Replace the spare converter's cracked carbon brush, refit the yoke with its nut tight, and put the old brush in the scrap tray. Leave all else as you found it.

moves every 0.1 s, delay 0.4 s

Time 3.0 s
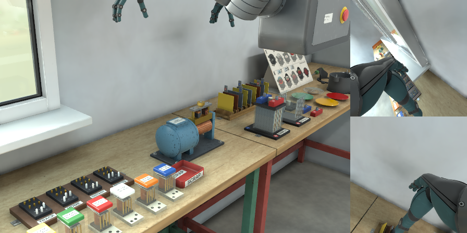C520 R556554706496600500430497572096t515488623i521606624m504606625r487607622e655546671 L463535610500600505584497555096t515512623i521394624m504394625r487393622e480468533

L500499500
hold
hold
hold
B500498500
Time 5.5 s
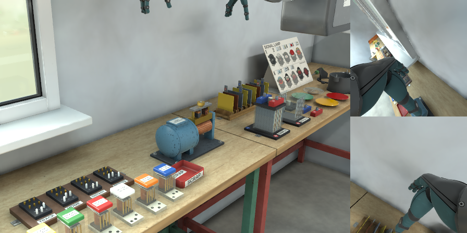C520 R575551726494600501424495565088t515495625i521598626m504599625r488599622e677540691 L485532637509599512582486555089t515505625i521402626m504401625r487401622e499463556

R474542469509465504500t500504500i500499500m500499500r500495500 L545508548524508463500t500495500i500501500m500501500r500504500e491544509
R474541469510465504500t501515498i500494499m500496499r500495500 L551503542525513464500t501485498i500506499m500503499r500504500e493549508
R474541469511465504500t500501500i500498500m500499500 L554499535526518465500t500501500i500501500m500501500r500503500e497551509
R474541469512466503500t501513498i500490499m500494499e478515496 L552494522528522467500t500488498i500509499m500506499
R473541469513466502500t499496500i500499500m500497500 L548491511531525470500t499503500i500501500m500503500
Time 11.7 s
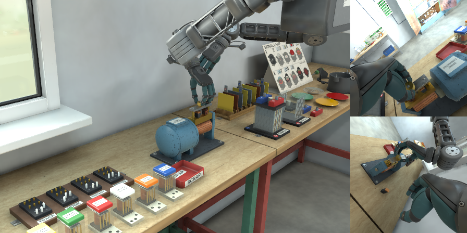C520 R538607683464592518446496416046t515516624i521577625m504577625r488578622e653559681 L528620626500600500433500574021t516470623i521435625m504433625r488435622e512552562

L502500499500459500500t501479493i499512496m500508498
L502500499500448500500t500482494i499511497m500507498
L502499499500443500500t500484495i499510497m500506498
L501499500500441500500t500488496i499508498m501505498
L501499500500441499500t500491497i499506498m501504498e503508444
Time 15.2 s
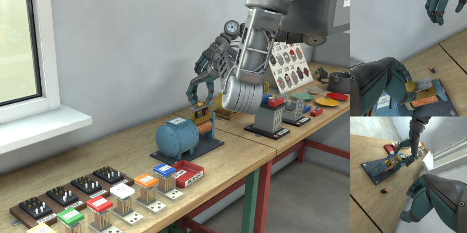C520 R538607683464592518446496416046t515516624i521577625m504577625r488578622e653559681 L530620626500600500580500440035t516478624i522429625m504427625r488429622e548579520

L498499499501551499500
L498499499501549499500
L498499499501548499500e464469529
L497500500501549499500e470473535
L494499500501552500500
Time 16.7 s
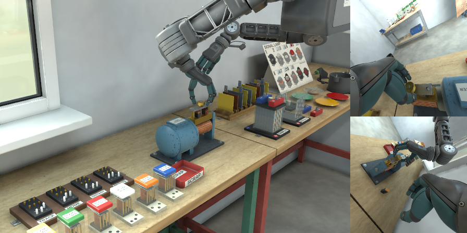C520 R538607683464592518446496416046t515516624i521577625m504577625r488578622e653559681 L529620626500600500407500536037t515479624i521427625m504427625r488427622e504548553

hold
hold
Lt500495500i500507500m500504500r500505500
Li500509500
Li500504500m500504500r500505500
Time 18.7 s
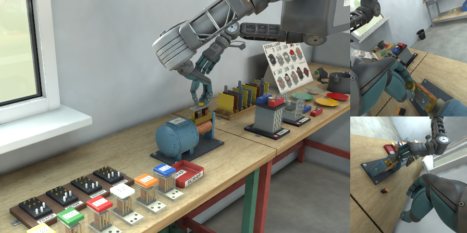C520 R538607683464592518446496416046t515516624i521577625m504577625r488578622e653559681 L529620625500600499413499450021t514470624i522434625m504433625r488439622e502549530

L502500501499449501500t502491498i500508498
L501500501499446501500t503484496i499511497m501506498
L501500502499442501500t504480494i499513496m501507498
L500500502499440501500
L499500502499440501500i499514496m500508498r500501500
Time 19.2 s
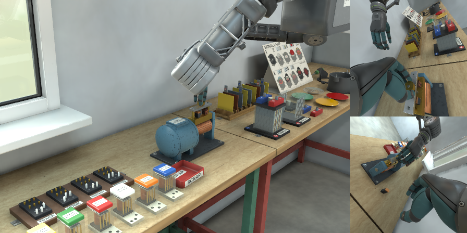C520 R538607683464592518446496416046t515516624i521577625m504577625r488578622e653559681 L530620626501600500488500401023t514471624i521434625m504433625r488439622e518562513

L499500502499440501500t503481494e558520541
L499501502499440500500t502481494i499512497e531511548
L499501502498440501500t502483495m500506499e521505554
L499500501498447501500t502484495i499510497m501505498
L500500501498468501500t502485496i500508498m501503499
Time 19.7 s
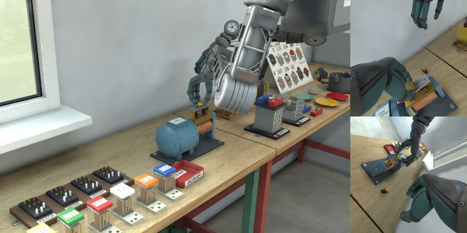C520 R538607683465592518446496416046t515516624i521577625m504577625r488578622e653559681 L530620626501600500576499435022t515471624i521435625m504434625r488439622e548579519

L501501500499488500500t502486497i500507498
Lt503487497
Lt503487497
L501501500499503500500t502492498i499505499m500503499
L501501500500512500500t500498500i500501500m500501500
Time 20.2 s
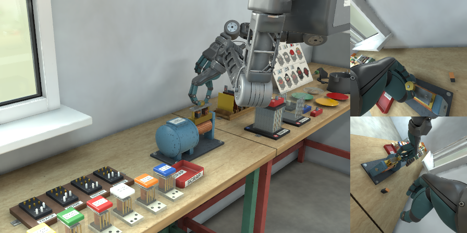C520 R538607684465592518446496416046t515516624i521577625m504577625r488578622e653559681 L529620627500600501598500519022t514472624i521435625m504434625r488440622e562582541

L501501500500524500500t500502500i500498500m500498500r500498500
L501501500500539500500t500504500i500496500m500496500r500496500e469497464
L502500499500551500500t500507500i500493500m500493500r500491500
L501499498500557500500i500494500m500494500r500488500
L502499498501558500500t501504500m500497500r500491500e446479457
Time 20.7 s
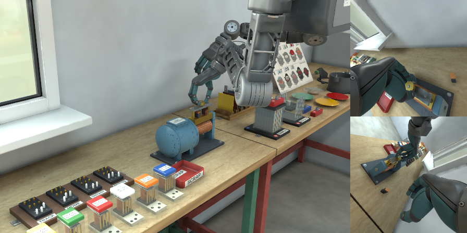C520 R538607683464592518446496416046t515516624i521577625m504577625r488578622e653559681 L529620627500600501599500515023t514472624i521435625m504434625r488440622e562582540

L502499498501558500500t501501500
L500499498501558500500m500501500
L500499498501558499500
L499499498501556499500
L498499499501552499500
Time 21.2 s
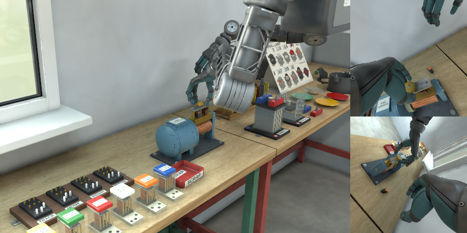C520 R538607683464592518446496416046t515516624i521577625m504577625r488578622e653559681 L530620627500600500577500436038t514480624i521427625m504426625r488428622e542577519

L499499499501548499500
L499499500501547499500e463467524
L499500500500547500500e466467532
L496500500500548500500
L498500500500551500500
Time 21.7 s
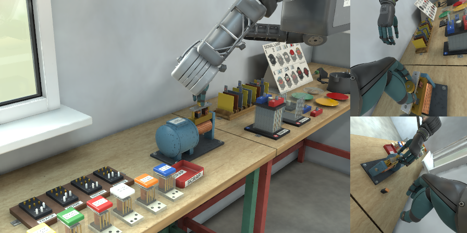C520 R538607683464592518446496416046t515516624i521577625m504577625r488578622e653559681 L530620625500600500490500401038t515480624i521427625m504427625r488427622e514559513

L500501500501555499500
L499500502501557499500
L498500502500557500500e503496555
L499500502500557500500
L499500501500558500500
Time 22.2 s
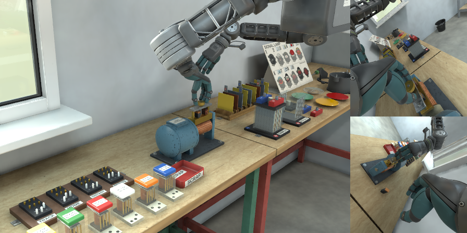C520 R538607683464592518446496416046t515516624i521577625m504577625r488578622e653559681 L529620625499600500419499441038t515480624i521427625m504427625r488427622e501547528

L500500502500558501500
L500500502500551501500e510489543
L499500501499531501500
L498499500
hold
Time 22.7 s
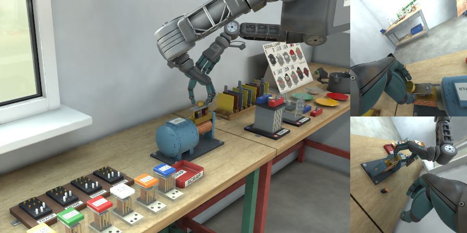C520 R538607683464592518446496416046t515516624i521577625m504577625r488578622e653559681 L528620625501600501406500535038t515480624i521427625m504427625r488427622e503546554

L501500500500500500500
hold
hold
Lt500495500i500505500m500505500r500505500
hold
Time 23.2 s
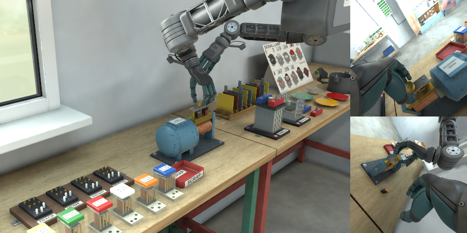C520 R538607683464592518446496416046t515516624i521577625m504577625r488578622e653559681 L528620626500600500433500574038t515480624i521427625m504427625r488427622e506543565

L500500500500499500500t500495500i500505500m500505500r500505500
L500500500500498500500t500495500i500505500m500505500r500505500
L500500500500495500500t500499500i500501500m500501500
L500500500500489500500t501491498i499505499m500503499r500505500
L500500499500474500500t502479493i499511496m500506497
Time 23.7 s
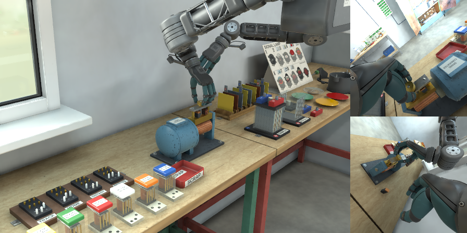C520 R538607683464592518446496416046t515516624i521577625m504577625r488578622e653559681 L528620626500600500433500574028t515475624i521432625m504432625r488431622e506543565

L500500499500460500500t503471489i499516494m500509496
L501500499499449500500t502475491i499515495m500508497
L502499499499444500500t501482495i499511497r500502500e490506449
L502499499500441500500t501484496i499510498
L502499500500441500500t501485496m501507498
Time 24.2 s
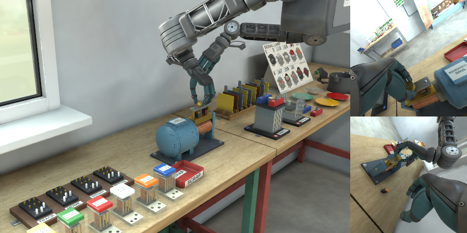C520 R538607683464592518446496416046t515516624i521577625m504577625r488578622e653559681 L528620625500600500412500547021t515470624i521435625m504433625r488437622e504545557

L501499500500443500500t501484495
L501499500500445500500
L501499501500449499500t501487496i499508497m500507498e510508460
L501499501500453499500t501489497i499507498m500506498e516514467
L501500501499455500500t501490497
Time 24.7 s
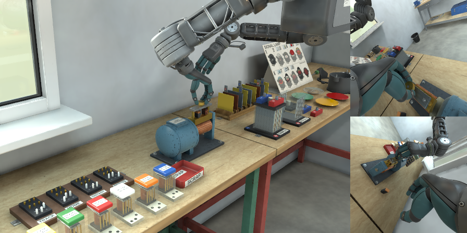C520 R538607683464592518446496416046t515516624i521577625m504577625r488578622e653559681 L529620625499600499409499459022t515471624i521435625m504433625r488439622e501548536

L501499501499455501500t501491497i500506498
L500500501499455501500
L500500501500452500500t502490497i500507498
L500500502500446500500t502487497i499509498m501507498
L499500502499441501500t502483495i499511497m501508497
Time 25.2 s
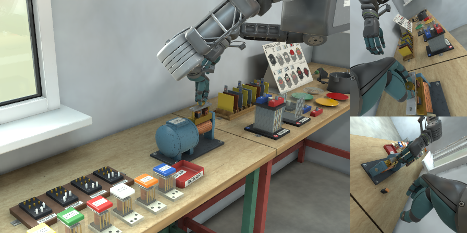C520 R538607683464592518446496416046t515516624i521577625m504577625r488578622e653559681 L530620625501600499471499404022t514471624i521434625m504433625r488439622e506552517

L499500502498440501500t502482495
L498500501498440501500t502483495i499510497
L498500501498440501500t502484495i499509497
L498501501498440501500t501488497i499507498m500506498e552520548
L498501501499440500500t500491498i499505499m500504499
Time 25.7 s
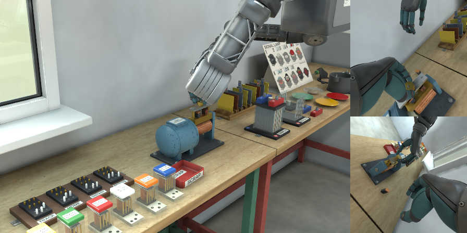C520 R538607683465592518446496416046t515516624i521577625m504577625r488578622e653559681 L530620627501600501558500419022t515471624i522435625m504433625r488439622e526568514

L499500500499453500500
L500500500499476500500t501488497i499505499m500504499
L500501499t501490497
L501501499499500501500t501492498i500505499
hold
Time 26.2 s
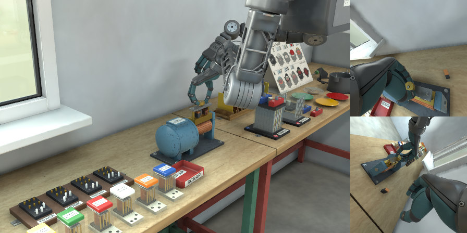C520 R538607684464592518446496416046t515516624i521577625m504577625r488578622e653559681 L529619627501600501599499515023t515472624i521435625m504433625r488439622e557581539

Lt500490498
L500501499500506499500t500495499i499503499m500502499
L501501499500515499500t500501500i499500500m500501500
L501500499501528500500t500502500i500498500m500498500r500498500e477498473
L501500499501543500500t499504500i500496500m500495500r500495500
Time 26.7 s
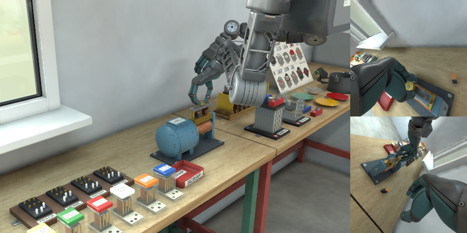C520 R538607683464592518446496416046t515516624i521577625m504577625r488578622e653559681 L529619627499600500598501521023t515472624i522435625m504433625r488439622e558581541

L501500498501553500500t499507500i500493500m500493500r500489500
L501499499501557500500m500495500r500489500e450480456
L501499499501557500500t500503500m500498500
L500498499501557499500t500501500i500499500
L501499498501557499500
